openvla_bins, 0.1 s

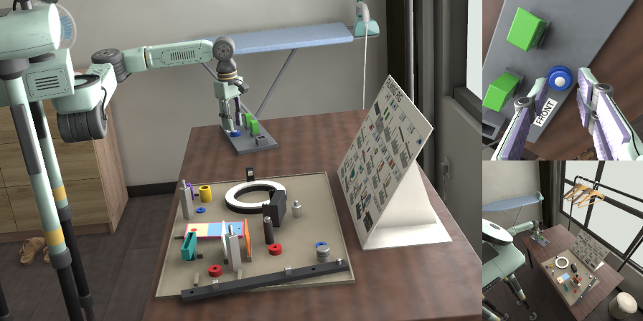R -25 -124 2059, 12 92 38, -73 34 -60, 36. Base. Camera 1497, -11 -92 -38

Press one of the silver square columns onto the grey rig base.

124 123 112 128 127 128 72 128 128 128
